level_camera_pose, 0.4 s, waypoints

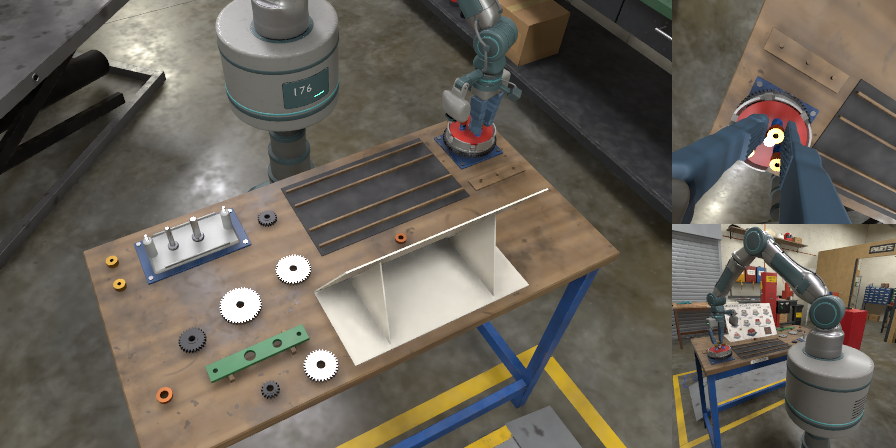R 335 996 1141, 0 100 0, -78 0 -63, 21. Base. Camera 1084, -1 77 64, 100 1 0
R584749535500600500422500437021 B500500500

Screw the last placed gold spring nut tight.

R584749535501600500423500436000
